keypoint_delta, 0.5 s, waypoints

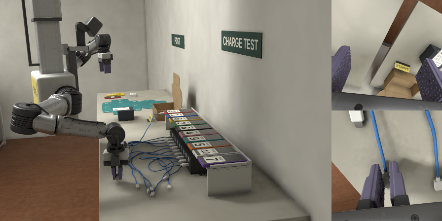R -209 582 1396, 0 100 0, 100 0 1, 12. L -366 265 2225, 0 100 0, -41 0 91, 94. Base. Camera 613, -1 23 97, 100 3 0

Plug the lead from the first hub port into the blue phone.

R553414642515500490486500510 L500500500 B500500500
